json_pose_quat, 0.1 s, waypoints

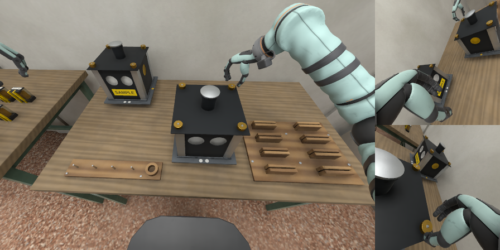R 588 -142 1017, 0 0 -100, 75 67 0, 34, tips 12 16 104, 17 62 105, 3 63 105. L 437 423 1123, 0 0 -100, -82 57 0, 34, tips 13 -16 104, 18 -63 105, 3 -63 105. Base. Head 2 42. Camera 175 4 1300, 60 2 -80, 3 -100 -1
{"right": {"position": [0.588, -0.142, 1.017], "rotation": [0.000, -0.409, -0.912, 0.000], "gripper": 0.034, "thumb": [0.012, 0.016, 0.104], "index": [0.017, 0.062, 0.105], "middle": [0.003, 0.063, 0.105]}, "left": {"position": [0.437, 0.423, 1.123], "rotation": [0.000, 0.464, -0.886, -0.001], "gripper": 0.034, "thumb": [0.013, -0.016, 0.104], "index": [0.018, -0.063, 0.105], "middle": [0.003, -0.063, 0.105]}, "base": [0.000, 0.000, 0.000], "head": [0.033, 0.730]}

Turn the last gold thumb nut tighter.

{"right": {"position": [0.587, -0.142, 1.012], "rotation": [0.000, -0.417, -0.909, 0.000], "thumb": [0.012, 0.016, 0.105], "index": [0.017, 0.063, 0.105]}, "left": {"rotation": [0.000, 0.460, -0.888, 0.000], "gripper": 0.035, "thumb": [0.014, -0.016, 0.104], "index": [0.019, -0.063, 0.105], "middle": [0.003, -0.064, 0.105]}, "head": [0.035, 0.729]}
